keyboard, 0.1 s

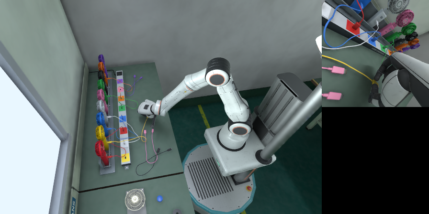R -99 1115 837, 14 94 32, -90 -2 45, 1, tips 24 50 154, 26 83 157, 9 62 96, -14 59 85, -30 57 77. Base. Camera 1137, -1 77 64, 100 1 0

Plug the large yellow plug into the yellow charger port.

> a1 r1 s1 x1
